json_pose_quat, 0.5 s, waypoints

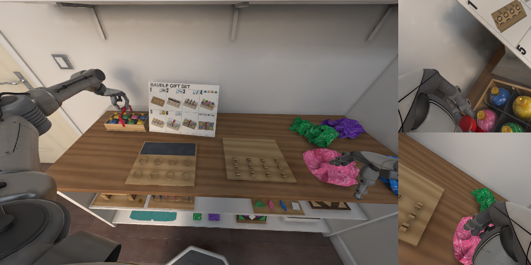R 478 -400 959, 0 0 -100, 100 0 0, 104, tips 9 -10 133, 25 112 135, 6 113 135, -11 113 131. L 715 649 931, 2 0 -100, -96 29 -2, 17, tips 16 -33 134, 26 -66 135, 6 -67 135, -11 -47 60. Base. Head 14 42. Camera 136 21 1371, 72 18 -67, 24 -97 0
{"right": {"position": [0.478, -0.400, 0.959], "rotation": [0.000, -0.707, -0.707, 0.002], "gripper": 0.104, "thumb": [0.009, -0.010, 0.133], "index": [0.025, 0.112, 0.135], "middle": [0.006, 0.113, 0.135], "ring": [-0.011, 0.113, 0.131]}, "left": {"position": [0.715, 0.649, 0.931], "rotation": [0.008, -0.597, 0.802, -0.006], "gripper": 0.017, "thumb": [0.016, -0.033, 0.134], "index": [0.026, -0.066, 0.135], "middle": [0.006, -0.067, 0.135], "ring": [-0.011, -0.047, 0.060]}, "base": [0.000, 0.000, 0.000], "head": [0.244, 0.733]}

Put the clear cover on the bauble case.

{"right": {"position": [0.478, -0.399, 0.959]}, "left": {"position": [0.714, 0.650, 0.903], "gripper": 0.003, "thumb": [0.014, -0.054, 0.126], "index": [0.024, -0.055, 0.131], "middle": [0.006, -0.056, 0.130], "ring": [-0.011, -0.046, 0.061]}, "base": [0.000, 0.000, 0.001], "head": [0.249, 0.732]}
